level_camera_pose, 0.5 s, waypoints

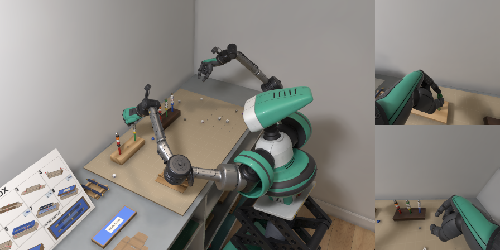R 84 820 1570, -38 88 -27, -58 0 81, 11, tips 15 29 124, 15 66 126, 6 43 74, -10 40 66, -21 39 60. L -260 918 1317, 0 85 53, 100 -1 1, 3, tips 15 -33 125, 16 -58 125, 7 -44 67, -10 -41 60, -21 -40 55. Base. Camera 1092, 0 58 81, 100 -1 0
R521705643462588473442500581011t500500500i500500500m500500500r500500500l500500500 L435729579500585553600499501003t500500500i500500500m500500500r500500500l500500500 B500500500

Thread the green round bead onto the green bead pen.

Rl500499500 L435733579500585553600499501000t500495499i500504499l501500500
